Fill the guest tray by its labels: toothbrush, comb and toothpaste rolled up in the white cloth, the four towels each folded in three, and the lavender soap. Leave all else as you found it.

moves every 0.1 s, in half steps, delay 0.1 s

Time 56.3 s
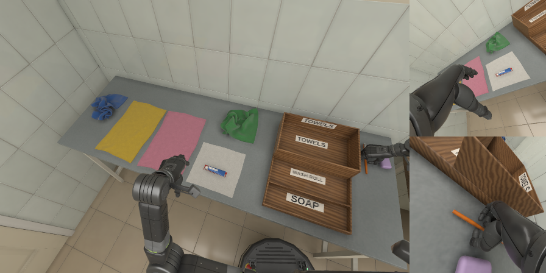C558 R693749362500600500406500534013t518527606i517567607m506543575r490540567l479539559e706692282 L467659314500600500481500402096t515512623i521394624m504394625r487393622l472396602e455676250

Rt500502500i500498501
Rt500504500i501496501
Rt500504500i501496500
Rt500504500i501495500
Ri500495500
hold
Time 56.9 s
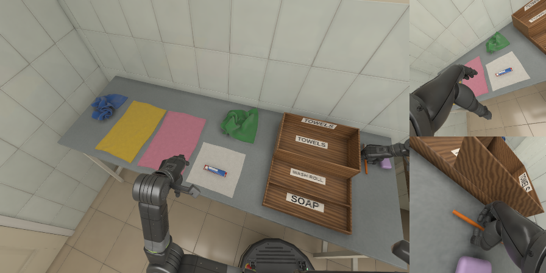C558 R693749362500600500406500534006t518532606i518562607m506543575r490540567l479539559e706692282 L467659314500600500481500402096t515512623i521394624m504394625r487393622l472396602e455676250

Rt500502500i500496501
Rt500502500i500496501
Rt500503500i501496501
Rt500503500i501495500
R504502499t500500499i500499499m500500499r500500499
Rt500502498i500497498m500500497r500500497l500501498
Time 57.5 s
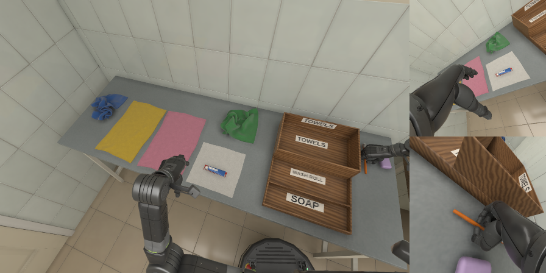C558 R693749362500600500406500534000t518534607i519556608m506543575r490540567l479539559e706692282 L467659314500600500481500402096t515512623i521394624m504394625r487393622l472396602e455676250

Rl501500497
Rt501504498i501497499m500500497r500500497l501500497
Rm500500497r500500497l501500498
Rm500500497r500500497l500500498
Ri500496499m500500497r500500497l500500498
